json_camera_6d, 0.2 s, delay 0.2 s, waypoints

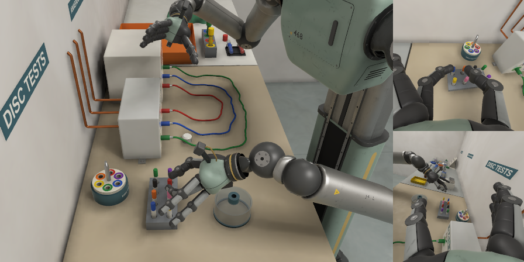R -72 -231 1024, -9 67 -74, -90 -38 -23, 126, tips 0 -75 145, 23 74 147, 0 74 147, -23 74 147. L -55 119 867, -88 25 41, 15 -67 72, 20, tips 0 21 145, 23 -102 129, 0 -17 146, -23 -102 129. Base. Camera 790, 2 -79 -62
{"right": {"position": [-0.072, -0.231, 1.024], "rotation": [0.433, -0.644, -0.631, -0.897, -0.376, -0.232], "gripper": 0.126, "thumb": [0.000, -0.075, 0.145], "index": [0.023, 0.074, 0.147], "middle": [0.000, 0.074, 0.147], "ring": [-0.023, 0.074, 0.147]}, "left": {"position": [-0.055, 0.119, 0.867], "rotation": [-0.460, -0.695, -0.553, 0.150, -0.674, 0.723], "gripper": 0.020, "thumb": [0.000, 0.021, 0.145], "index": [0.023, -0.102, 0.129], "middle": [0.000, -0.017, 0.146], "ring": [-0.023, -0.102, 0.129]}, "base": [0.000, 0.000, 0.000]}

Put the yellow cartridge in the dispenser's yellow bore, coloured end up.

{"right": {"position": [-0.071, -0.231, 1.024], "rotation": [0.435, -0.643, -0.630, -0.896, -0.377, -0.233], "gripper": 0.126, "thumb": [0.000, -0.075, 0.145], "index": [0.023, 0.074, 0.147], "middle": [0.000, 0.074, 0.147], "ring": [-0.023, 0.074, 0.147]}, "left": {"position": [-0.064, 0.131, 0.891], "rotation": [-0.544, -0.700, -0.462, 0.114, -0.607, 0.786], "gripper": 0.021, "thumb": [0.000, 0.021, 0.145], "index": [0.023, -0.103, 0.129], "middle": [0.000, -0.018, 0.147], "ring": [-0.023, -0.103, 0.129]}, "base": [0.000, 0.000, 0.000]}
